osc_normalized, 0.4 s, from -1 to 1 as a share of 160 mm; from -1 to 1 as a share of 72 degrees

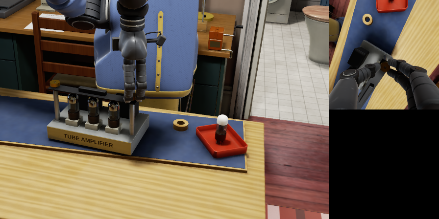R 680 -21 190, 0 1 -100, 98 21 0, 16, tips 0 -20 177, 15 18 178, -15 19 178. Camera 1725 33 725, -87 3 -49, 1 100 5

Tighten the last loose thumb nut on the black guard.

[-0.001, -0.003, 0.004, 0.000, 0.000, -0.044, 0.62, 0.000, -0.038, 0.002, 0.000, 0.039, 0.000, 0.000, 0.044, 0.002]
